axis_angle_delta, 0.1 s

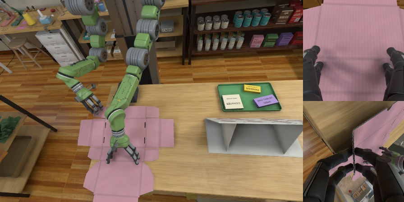R 530 -149 96, 45 49 -75, 19 76 62, 0, tips 18 -6 147, 18 7 146, -18 8 146, -18 -6 146. L 779 19 26, 58 0 -81, 0 -100 0, 126, tips 19 74 146, 18 -74 147, -18 -74 147, -18 74 147. Base. Camera 956 289 829, -54 -15 -83, -5 99 -14

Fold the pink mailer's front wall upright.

right position: 1.1 -0.7 1.4; rotation: 0.80 0.54 -0.28 12.6; gripper: 0.0; thumb: 0.0 1.5 -0.7; index: 0.0 -1.9 -1.0; middle: 0.0 -1.8 -0.9; ring: 0.0 1.7 -0.9
left position: -0.5 0.2 -1.9; rotation: -0.07 1.00 -0.06 0.9; thumb: 0.0 0.0 0.0; index: 0.0 0.0 0.0; middle: 0.0 2.3 0.6; ring: 0.0 -1.8 0.5
base: 0.0 0.0 0.0
